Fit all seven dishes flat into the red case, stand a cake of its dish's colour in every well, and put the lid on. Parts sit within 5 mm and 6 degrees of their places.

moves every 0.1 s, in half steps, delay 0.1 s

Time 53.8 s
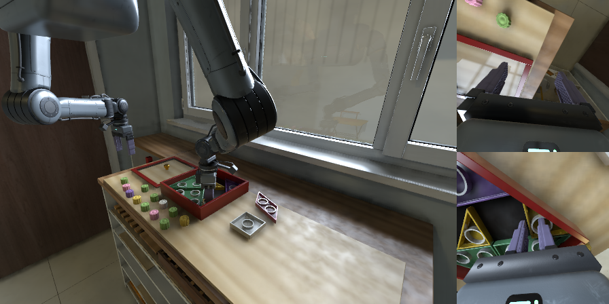C520 R481613412500600501503501400023e505518340 L374589481500600500416500555094e364523392

R500460500
R502438499
R510426499498498501519
R545438496498494501500
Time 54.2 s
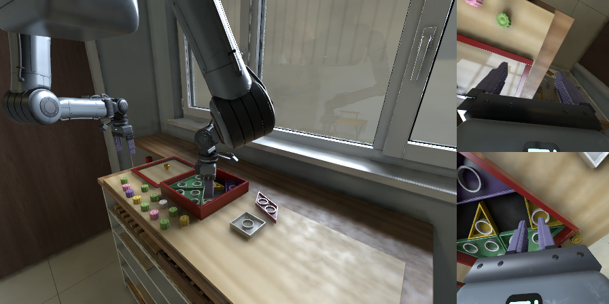C520 R482602412500600501503501400023e504518338 L374589481500600500416500555094e364523392

R582462492497488499500
R602482490497484499500e541478495
R604494491500482500500e544474492
R600500490500482500500
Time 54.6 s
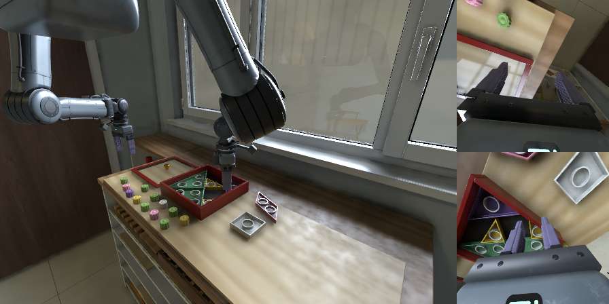C520 R500595411500600500513500401041e509516337 L374589481500600500416500555094e364523392

R601500492500482500500
R602502492500482500500
R600510490500482500500
R584528492500482500500
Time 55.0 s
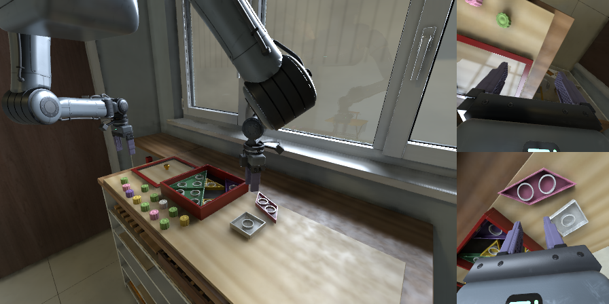C520 R523595409500600500527500404042e519509336 L374589481500600500416500555094e364523392

R562546496499486498500
R533548498499490498500
R510540499
R500522500
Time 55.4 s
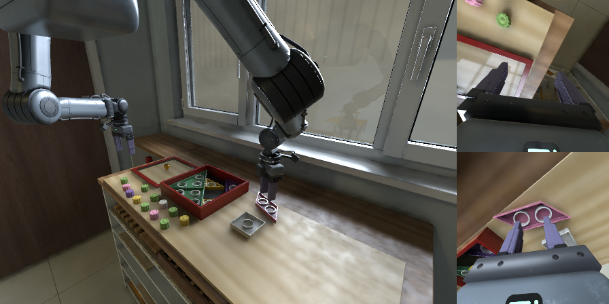C520 R534605408500600499536500407042e523507339 L374589481500600500416500555094e364523392

R498506501
hold
hold
R500514500500498500500
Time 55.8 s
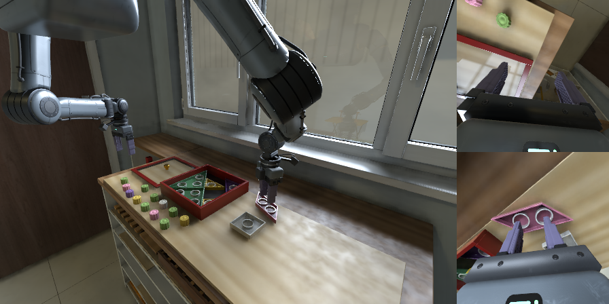C520 R534606408500600500536500407042e523507340 L374589481500600500416500555094e364523392

R500528500
R498530501
R498526501
R500522500
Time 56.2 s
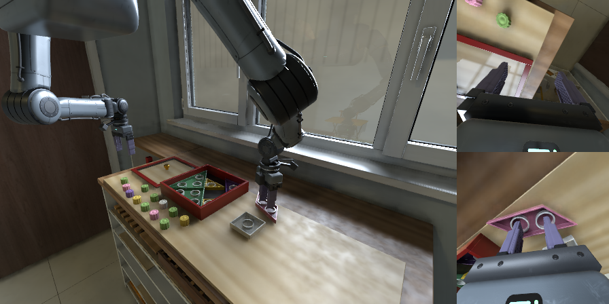C520 R534612408500600500537500407042e522508341 L374589481500600500416500555094e364523392

R500518500
R500510500
hold
hold
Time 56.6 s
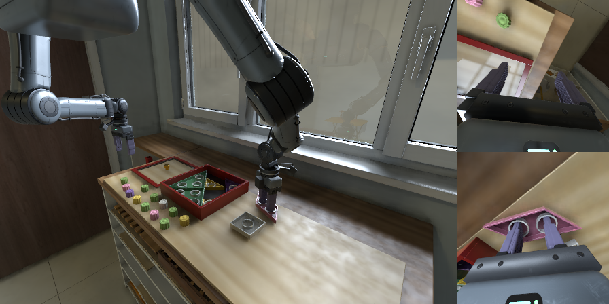C520 R534615408500600500537500407042e521509343 L374589481500600500416500555094e364523392

R500500500500500500488
hold
hold
hold
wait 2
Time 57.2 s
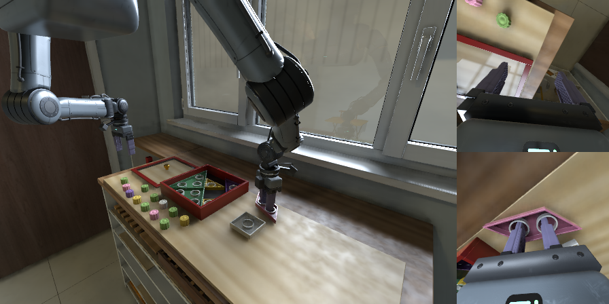C520 R534615408500600500537500407033e521509343 L374589481500600500416500555094e364523392

R500500500500500500496
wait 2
R500484500500498500490
R500464500
R499440503
R489426512501500502500e506494487
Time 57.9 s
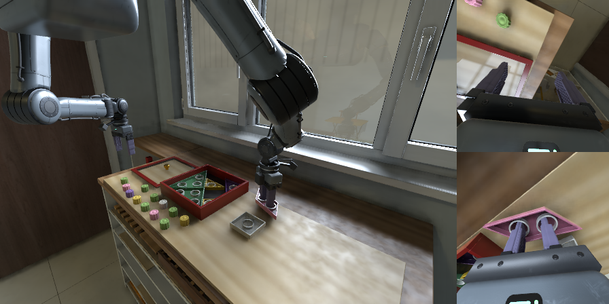C520 R534609408500600500538500407032e522508341 L374589481500600500416500555094e364523392

R467440534501496502500
R443462557500490500500
R430482569500486500500
R429494572498486501500
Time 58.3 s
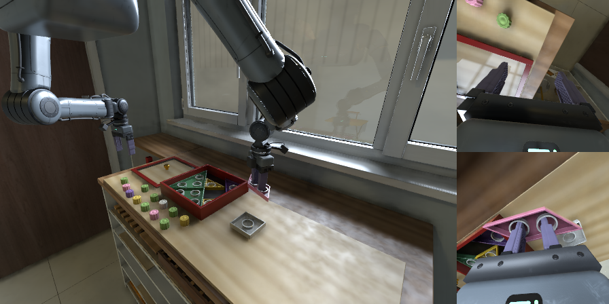C520 R525598417500600501542500409032e522509343 L374589481500600500416500555094e364523392

R430498569498488501500
R428498570500486500500
R428500570500486500500
R431500571500486500500e462512565
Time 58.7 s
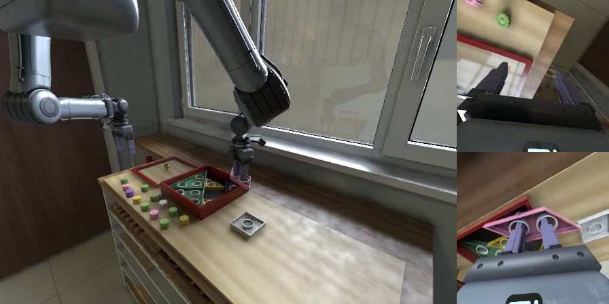C520 R508598432500600500552500414032e516513358 L374589481500600500416500555094e364523392

R429498572502486499500
R428500568502486499500
R435502564500488500500
R443504559500490500500
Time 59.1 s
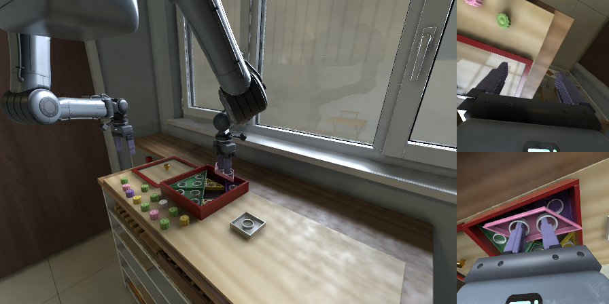C520 R492598448500600500561500420032e507514373 L374589481500600500416500555094e364523392

R459510543500492500500
R474514523500494500500
R489510510
hold
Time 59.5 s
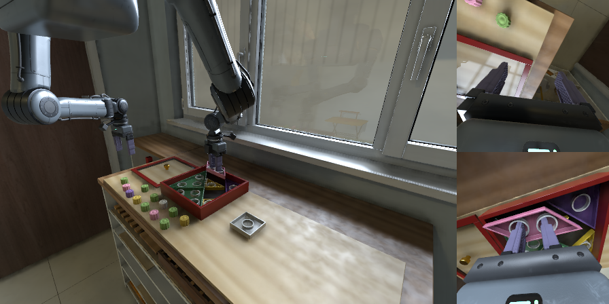C520 R484600456500600499565499424032e501513383 L374589481500600500416500555094e364523392

hold
hold
R500506500
R501514502
R500526506
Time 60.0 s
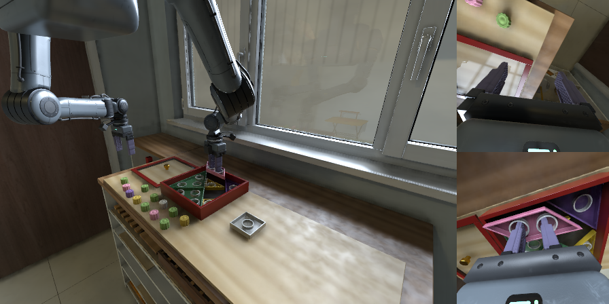C520 R484601456500600500565500424032e501513384 L374589481500600500416500555094e364523392

R498538507
R499536504
R501530502
R502524499
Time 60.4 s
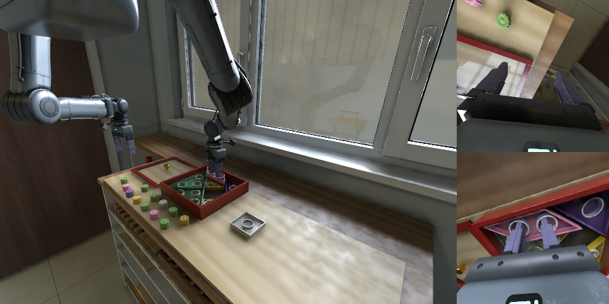C520 R484609457500600499565499424032e500512386 L374589481500600500416500555094e364523392

R500520500500500500510
R500510500
hold
hold
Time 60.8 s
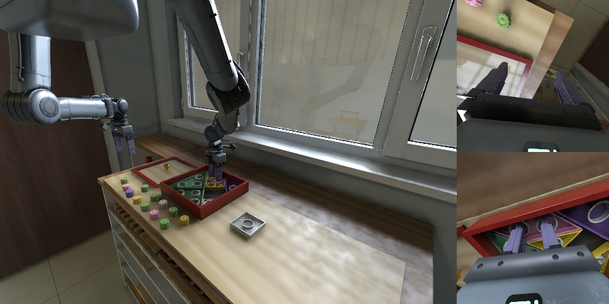C520 R484613457500600500565500424032e498512388 L374589481500600500416500555094e364523392

hold
hold
R500484500
R499466498501500502504
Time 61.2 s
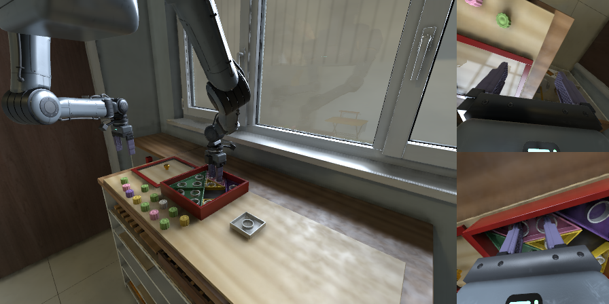C520 R484612457500600499565499424042e498512387 L374589481500600500416500555094e364523392

R505448484501504502500
R513440464500510500500e517516448
R526454439499518498500
R534476417500528500500
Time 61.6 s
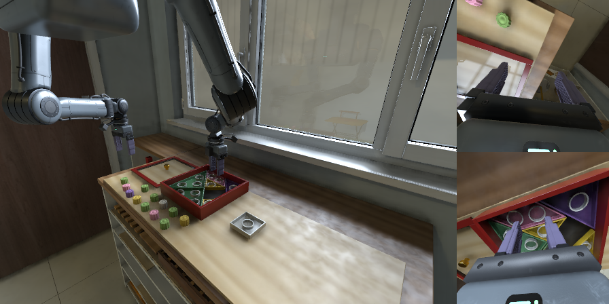C520 R486601452500600500561501421046e502514380 L374589481500600500416500555094e364523392

R537492408498534501500
R538500405498534501500
R536502406500534500500
R538502403500534500500
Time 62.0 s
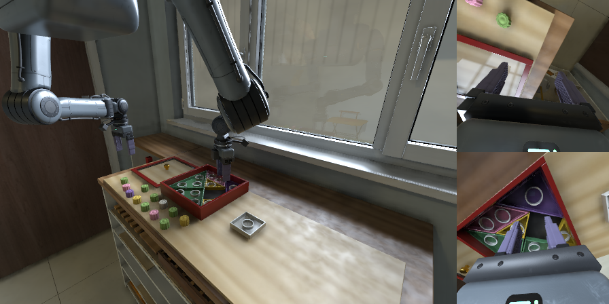C520 R495599431500600500539500408046e506517360 L374589481500600500416500555094e364523392

R538502405498534501500e507494407
R537500408498532501500e504490410
R535500408500532500500
R536502406500534500500
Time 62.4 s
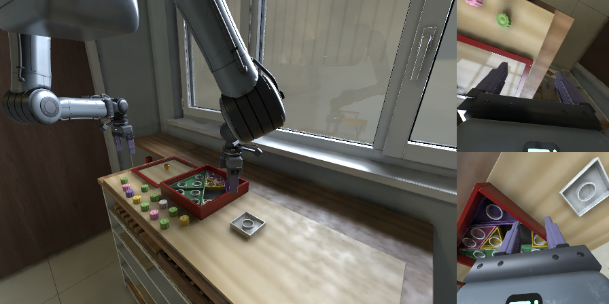C520 R503599410500600500514500401046e509516339 L374589481500600500416500555094e364523392

R538502405500534500500
R538506410500532500500
R531516420500530500500
R524526437500526500500
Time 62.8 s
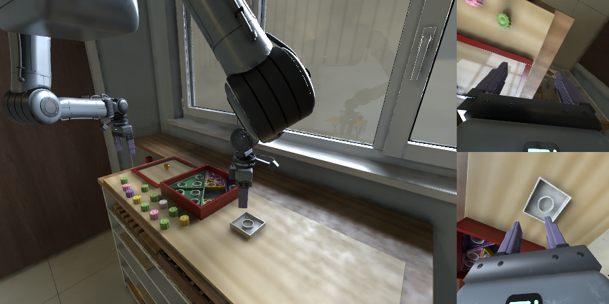C520 R512600390500600500489500401046e512509319 L374589481500600500416500555094e364523392

R515530461500518500500
R508528485500510500500
R501516497
hold
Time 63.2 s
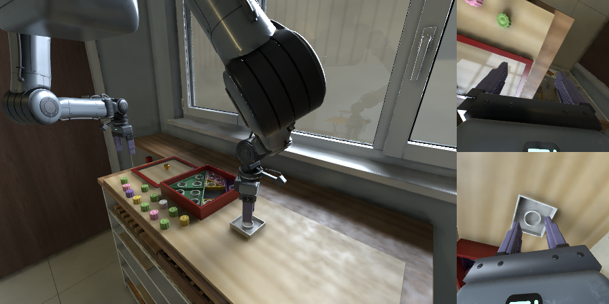C520 R515606383500600500477500403046e512505312 L374589481500600500416500555094e364523392

R499500498
hold
R500504500
R501516502
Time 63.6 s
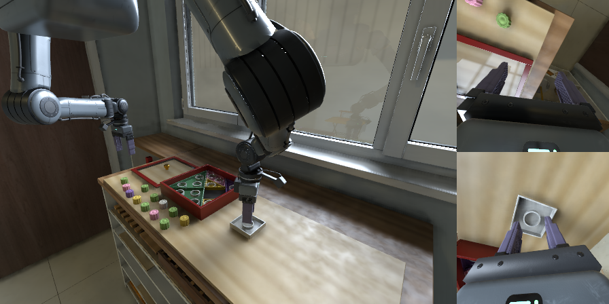C520 R515606383500600500477500403046e511505312 L374589481500600500416500555094e364523392

R499526503499502498500
R499528503
R501526502500500500500
R503522501
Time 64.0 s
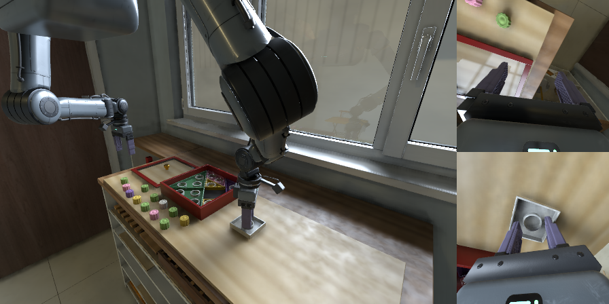C520 R515612383500600500476500403046e510507314 L374589481500600500416500555094e364523392

R500518500
R497510499
hold
hold
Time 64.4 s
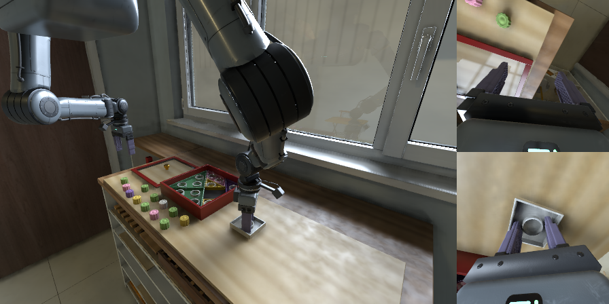C520 R515615383500600500476500403046e510508315 L374589481500600500416500555094e364523392

R502500499500500500490
hold
hold
hold
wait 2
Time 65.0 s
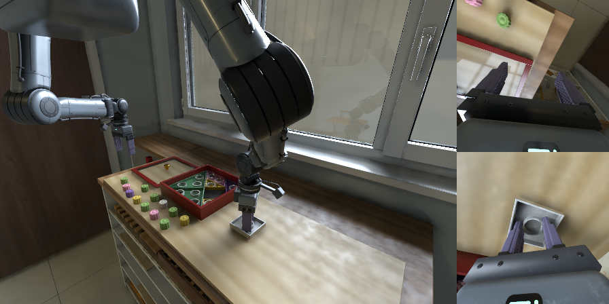C520 R515615383500600500476500403039e510508315 L374589481500600500416500555094e364523392

R500500500500500500496
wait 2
R500482500500500500490e496498493
R499462503
R494444508500506500500
R489430518500514500500
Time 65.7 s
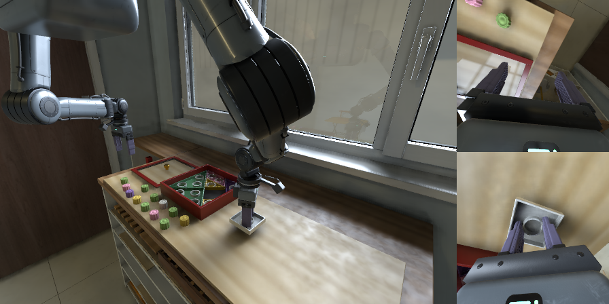C520 R514609383500600500475500403039e510507313 L374589481500600500416500555094e364523392

R474442536500524500500
R460464557498532501500
R452482571498536501500
R451494575500536500500
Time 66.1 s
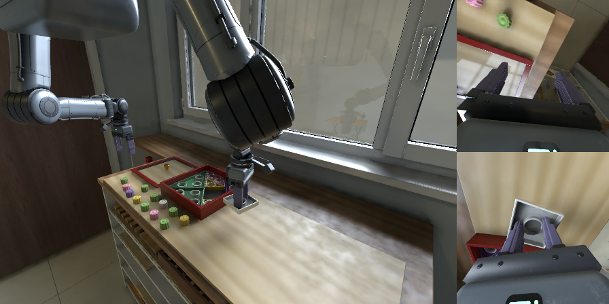C520 R508598393500600500456500410039e506511317 L374589481500600500416500555094e364523392

R450498573500536500500
R448498572500536500500e442540566
R448500574500534500500e440534562
R450502571500534500500e450524559
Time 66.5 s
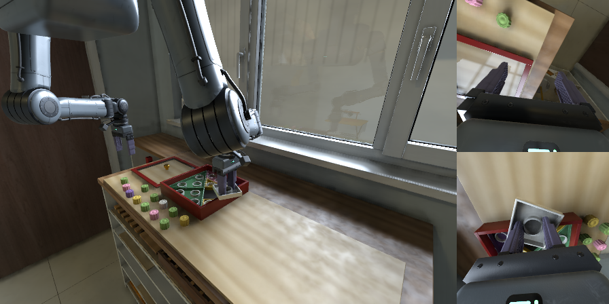C520 R496598409500600500433500426039e494521331 L374589481500600500416500555094e364523392

R455502567500534500500
R461506559500530500500
R471512541502520499500
R483514525502512499500
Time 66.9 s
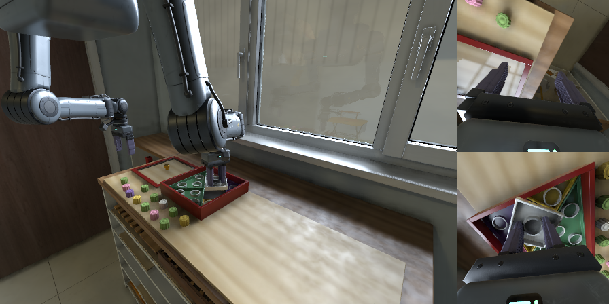C520 R486599423500600499417500444039e485525343 L374589481500600500416500555094e364523392

R495508510
R499502503
hold
hold
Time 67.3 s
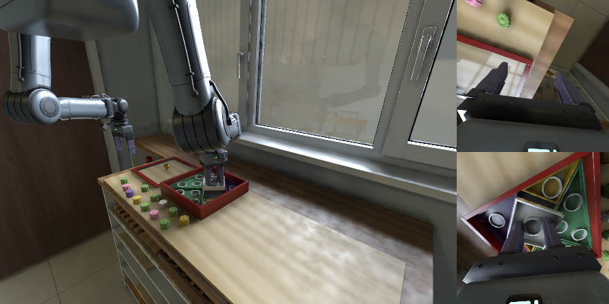C520 R485601425500600500415500447039e486525345 L374589481500600500416500555094e364523392

R502506499501502502500
R502514499
R501528497
R501538497
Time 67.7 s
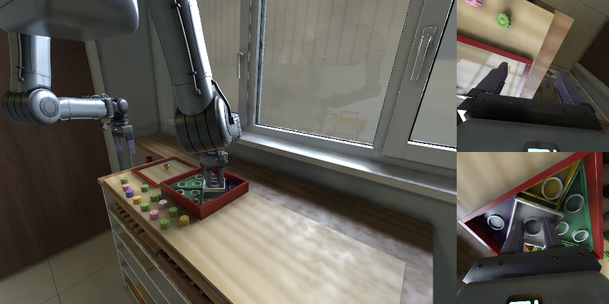C520 R485603425499600500415499448039e487524345 L374589481500600500416500555094e364523392

R504536499
R502530499
R500524500
R500518500502500499510
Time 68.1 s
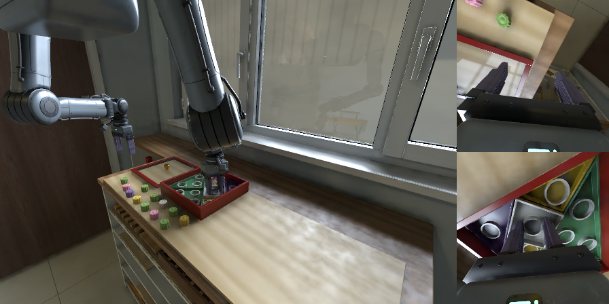C520 R485611425499600500415499448039e492523346 L374589481500600500416500555094e364523392

R500510500502500499507
R500502500500500500500
hold
hold
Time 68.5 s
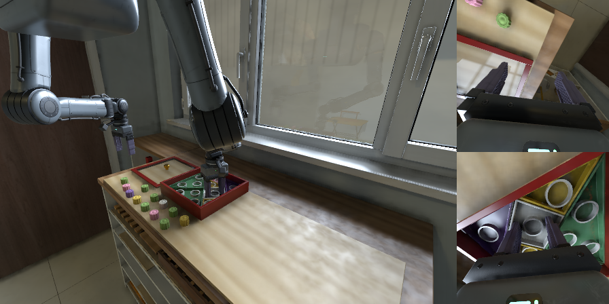C520 R485613425500600500415500448046e494523346 L374589481500600500416500555094e364523392

hold
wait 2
R500484500
R499466498500500500494
R492446490
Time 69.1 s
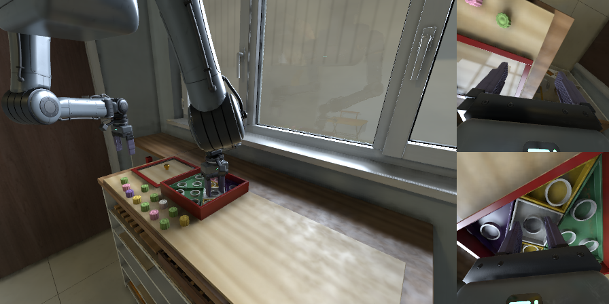C520 R486610425500600501415500448046e493523346 L374589481500600500416500555094e364523392

R484434478
R472448452500492500500
R457470428498486501500
R453488414497484499500
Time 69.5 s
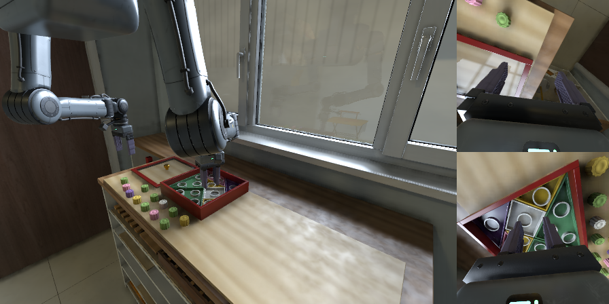C520 R481598417499600501417500444040e485524338 L374589481500600500416500555094e364523392

R450498413499482498500
R450502413500482500500
R450506418498484501500
R453516427498484501500
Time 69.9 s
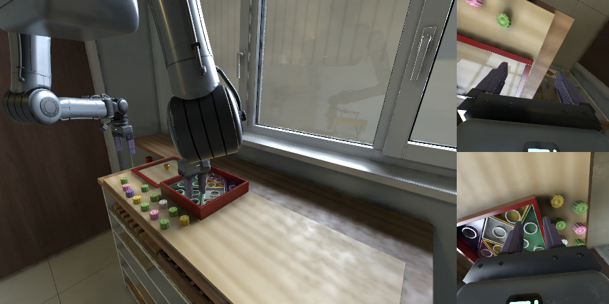C520 R470598398500600500425501434040e491519321 L374589481500600500416500555094e364523392

R460528437501486502500
R478534459501490502500
R492532482500494500500
R497520497
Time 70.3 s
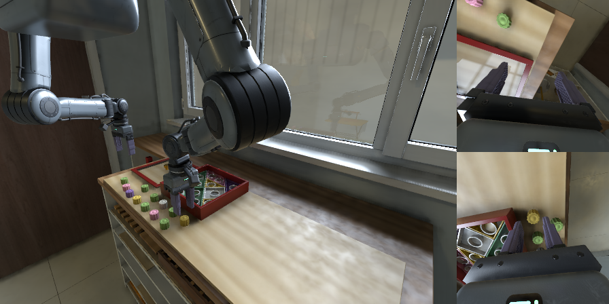C520 R463604386500600500431500427040e504512317 L374589481500600500416500555094e364523392

hold
hold
hold
hold
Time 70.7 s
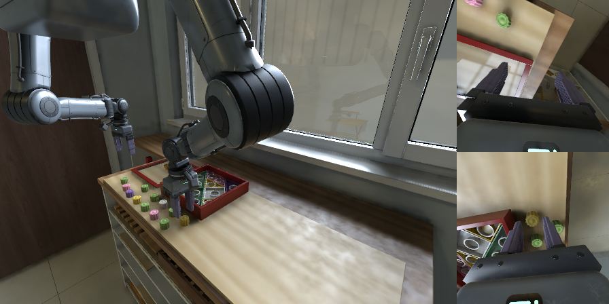C520 R463605386500600500432500427040e505512318 L374589481500600500416500555094e364523392

hold
R498500501
hold
R499500503
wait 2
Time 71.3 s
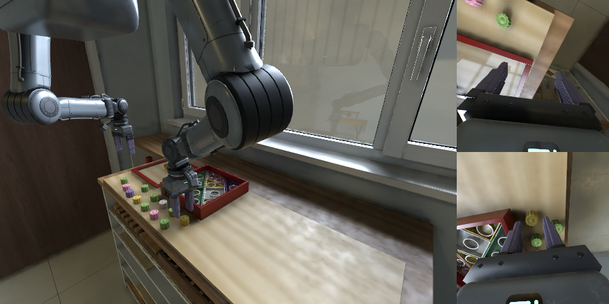C520 R463605386500600500432500427040e505512318 L374589481500600500416500555094e364523392

hold
R500512500
R502524499
R503524501
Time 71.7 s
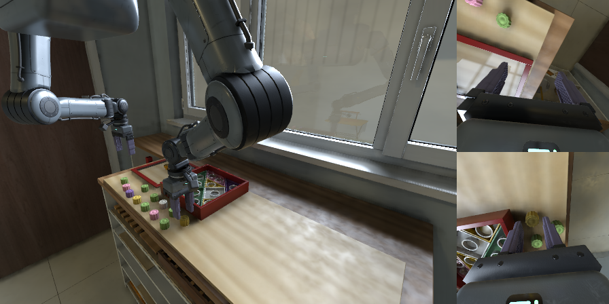C520 R463607386500600500432500427040e505512319 L374589481500600500416500555094e364523392

R503522501500500500497
R501518502
R499516498
R499510498
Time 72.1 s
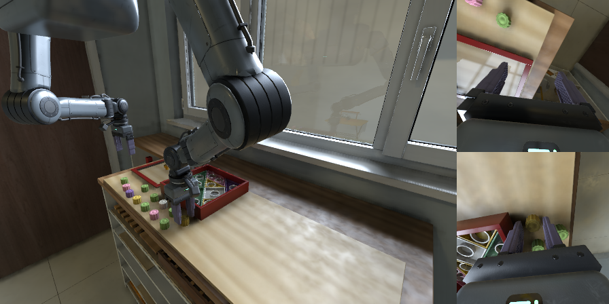C520 R463612386500600500432500427037e505513321 L374589481500600500416500555094e364523392

R500502500500500500497
hold
R500500500501500502497
hold
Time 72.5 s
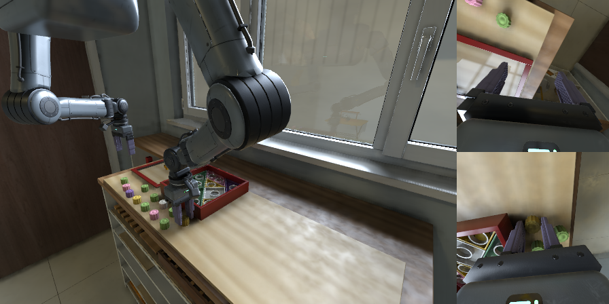C520 R463613386500600500432500427031e505513322 L374589481500600500416500555094e364523392

R502500499500500500497
hold
R500500500500500500497
hold
R500496500
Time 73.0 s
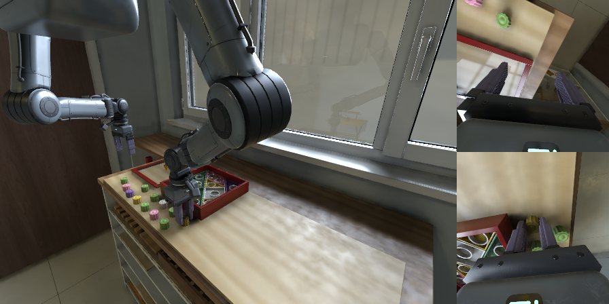C520 R463613386499600500432500427028e505513321 L374589481500600500416500555094e364523392

R500480500500500500497
R501460502
R504436505
R512422517
